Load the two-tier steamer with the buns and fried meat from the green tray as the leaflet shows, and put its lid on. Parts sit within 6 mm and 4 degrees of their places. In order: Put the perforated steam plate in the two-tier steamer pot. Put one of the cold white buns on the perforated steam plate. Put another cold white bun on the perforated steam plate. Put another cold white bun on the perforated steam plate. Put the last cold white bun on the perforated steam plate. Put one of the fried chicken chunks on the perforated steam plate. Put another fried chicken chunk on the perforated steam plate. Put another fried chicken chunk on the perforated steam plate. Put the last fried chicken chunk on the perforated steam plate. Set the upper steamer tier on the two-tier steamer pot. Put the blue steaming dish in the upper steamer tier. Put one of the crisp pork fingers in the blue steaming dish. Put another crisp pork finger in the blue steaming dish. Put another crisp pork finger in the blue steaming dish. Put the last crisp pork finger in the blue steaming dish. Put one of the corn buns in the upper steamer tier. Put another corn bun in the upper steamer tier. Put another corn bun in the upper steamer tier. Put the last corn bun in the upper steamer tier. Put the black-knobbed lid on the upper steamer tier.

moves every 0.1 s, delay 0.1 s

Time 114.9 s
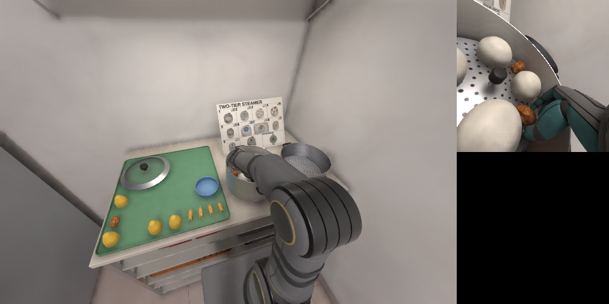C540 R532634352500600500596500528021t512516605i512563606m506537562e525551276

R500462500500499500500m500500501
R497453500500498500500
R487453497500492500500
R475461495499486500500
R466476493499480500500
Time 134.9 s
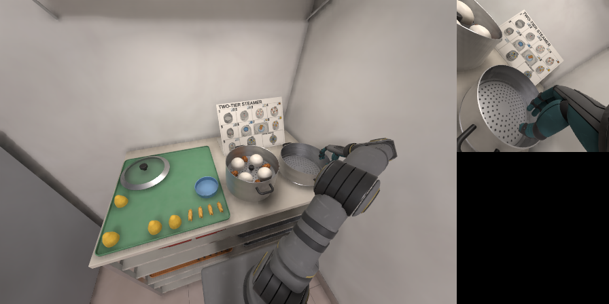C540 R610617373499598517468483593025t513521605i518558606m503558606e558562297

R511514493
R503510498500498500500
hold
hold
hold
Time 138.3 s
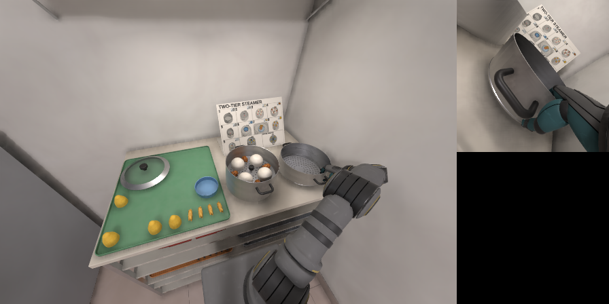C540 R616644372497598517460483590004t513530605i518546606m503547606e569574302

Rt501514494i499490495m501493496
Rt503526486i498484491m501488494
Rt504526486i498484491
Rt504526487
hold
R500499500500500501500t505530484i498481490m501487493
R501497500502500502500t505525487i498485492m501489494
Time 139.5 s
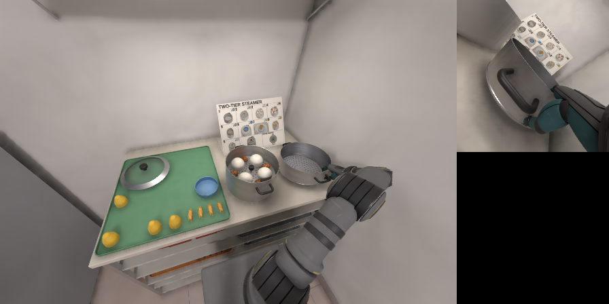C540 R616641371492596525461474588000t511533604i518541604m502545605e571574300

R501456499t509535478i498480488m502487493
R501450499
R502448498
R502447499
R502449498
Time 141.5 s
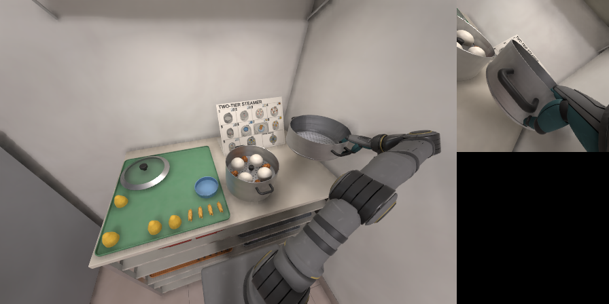C540 R615600370490595529461470587000t511532604i518540604m504544605e567567295

R467499491503499503500t511536477
R461499490503499503500
R456500489
R454499488503498503500
R453499487
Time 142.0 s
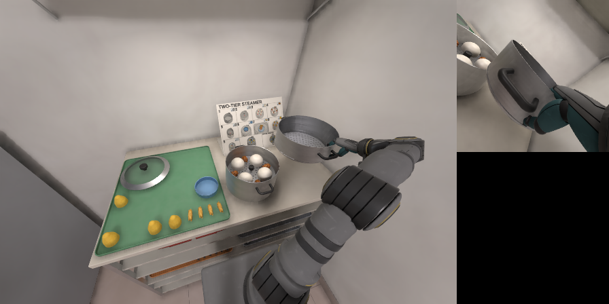C540 R598601365487594531461466585000t512532604i518540604m504544605e552555286

R452499488503498503500
R452499488
R453499488503499503500
R454499488503499503500
R453499488
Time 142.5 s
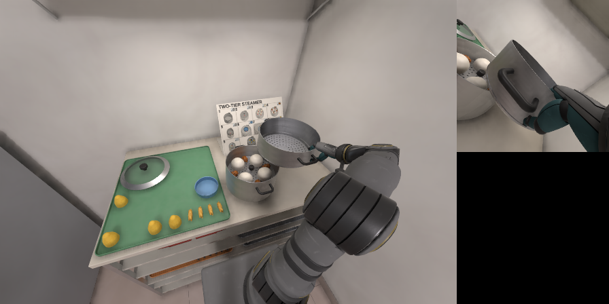C540 R576601360485593534460463584000t512532604i518540604m504544605e538549275

R453499488502498503500
R454499488502498503500
R456499488503498503500
R458499489503499503500t512536477i498481489
R462500490502499503500
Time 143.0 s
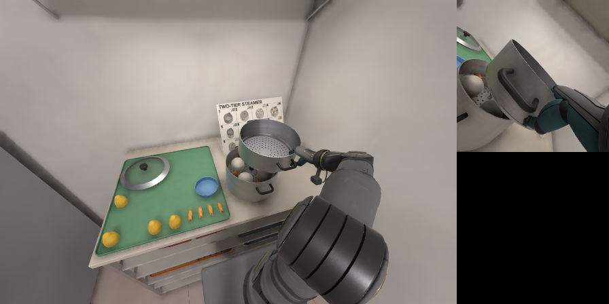C540 R556604354483592535459461583000t512532604i518540604m504544605e526550266

R468502492502499503500
R477506494
R485510496
R493511498
R497509500
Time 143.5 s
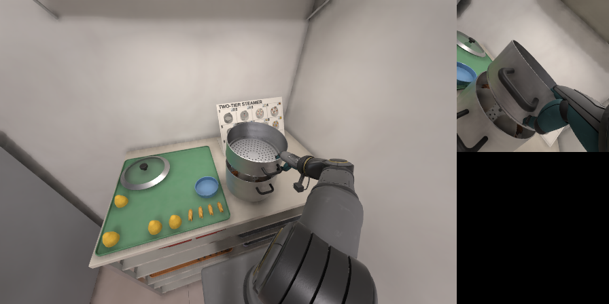C540 R544608351482591536459460582000t512532604i517541605m504544605e518552258

hold
hold
R501498500502500502500
hold
hold
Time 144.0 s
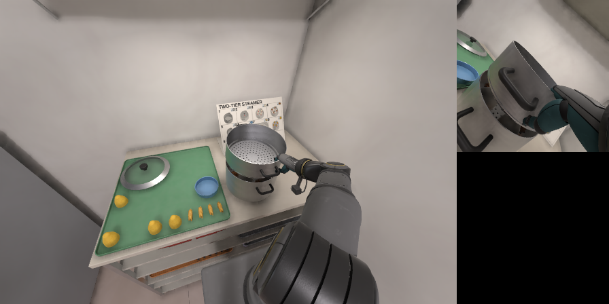C540 R544609351481591536459459582000t513532604i517541605m504544605e519551258

R501500500502499502500
R501501500501498503500
R502503500
R502505500501498503500
R502510500
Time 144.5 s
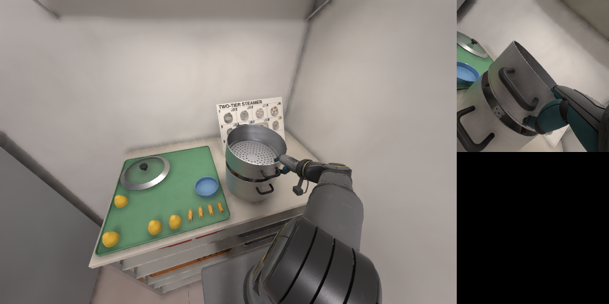C540 R545610351479591536458459581000t513532604i517541605m504544605e520551259

R502514500
R501511500500500500500
R500505500498501498500
R499500501497501497500
R499500502496500497500
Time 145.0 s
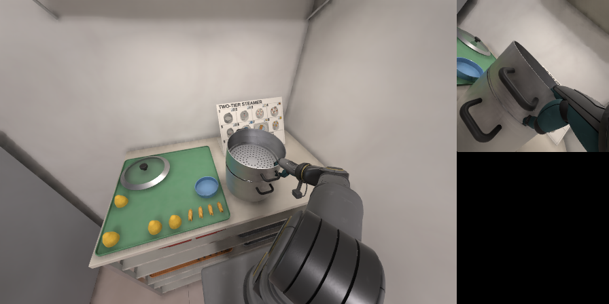C540 R545615351481592533457461582000t513533604i517541605m504544605e522551261

R499501502497500498500
R499501502498500498500
R499501501499500499500
R499501501
R499501501t512536477m500487492
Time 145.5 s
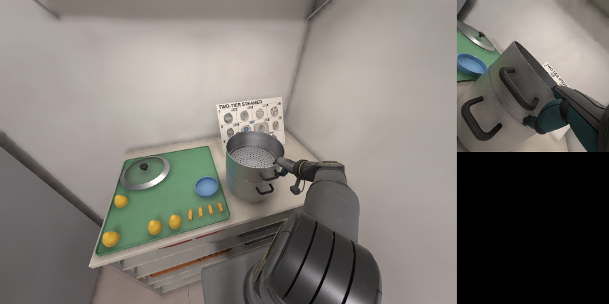C540 R545615351486595528456469584000t513533604i517541605m504544605e521551261

R499501501501500501500
hold
hold
R499503501497500499500t510529485i499485492m500490494
R499502502495500497500t504511497i500495498m500497499
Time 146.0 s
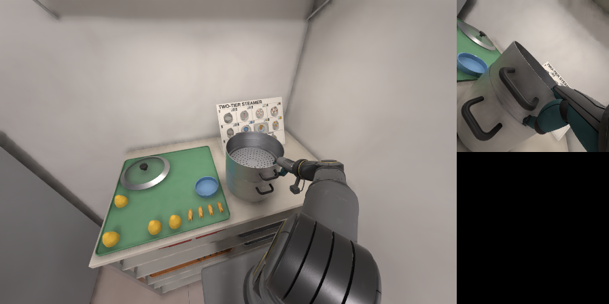C540 R545615351486595527455469584000t513533604i517541605m504544605e521551261

R499502502493500496500t500499500i500501500m501500500
R499502503492500496500t501498500i500501500m502501500
R499503503492500497500t501498499i500501499m500501499
R500502502494500497500t501498499i500502499m500502499
Rt501495500i500507500m501506500
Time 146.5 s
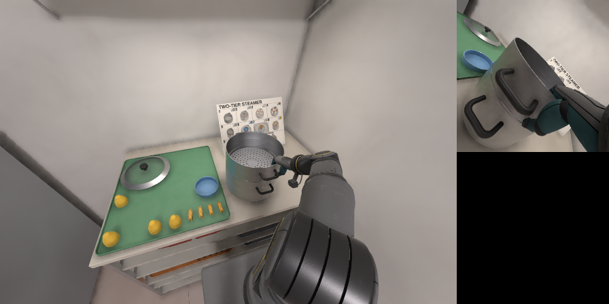C540 R545615352492598516454482587003t512529604i518543604m503547605e521551262

R500502501t501489500i500514500m501511500
Rt500492501i500512501m500510500
hold
hold
hold
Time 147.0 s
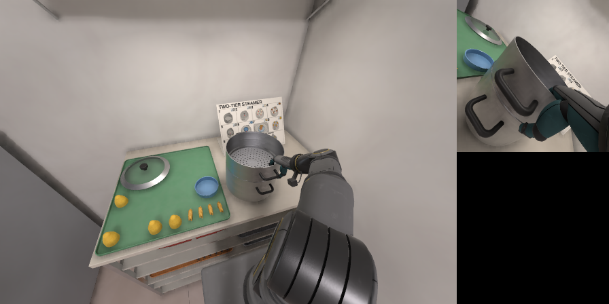C540 R545615352493599515454483587024t513520605i518557605m504558605e520551262

hold
R500493501
R500482501
R500467501
R501456502499500500500
R506450506496500499500
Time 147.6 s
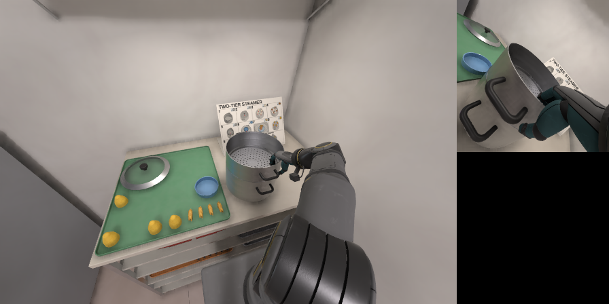C540 R545605352493599515454484587025t513520605i518557605m503558605e519551260

R512451510494500497500
R517462515491500496500
R519475517490500495500
R517488515491500496500
R513494511494500497500
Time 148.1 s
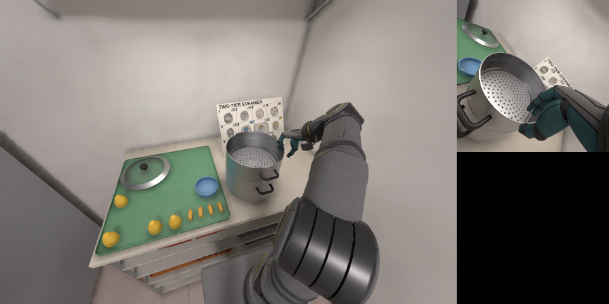C540 R551590356498600503453496588025t513520605i518557605m503558605e524550266

hold
R502499503499500499500
hold
hold
hold
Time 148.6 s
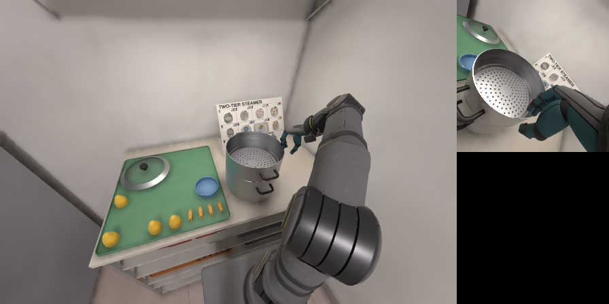C540 R553589358500600499453501588025t513520605i518557605m503558605e528550270

hold
B500506500
B500518500
B500532500
B500544501
B500553501
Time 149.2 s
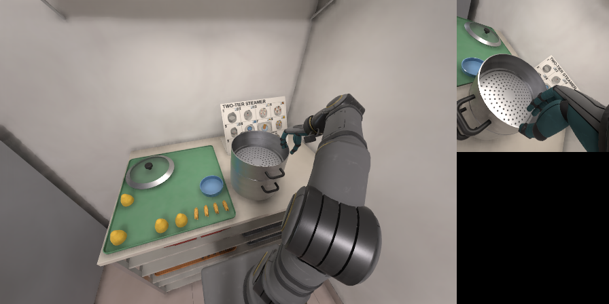C541 R554588357500600499453500588025t513520605i518557605m503558605e531549270

B500561501
B500566501
B500568501
B500567501
B500564500
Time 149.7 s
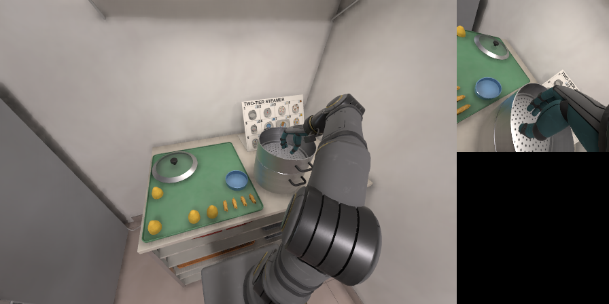C540 R550587360500600499453500588025t513520605i518557605m503558605e528548274

B500558500
B500549501
B500538501
B500525500
B500512500
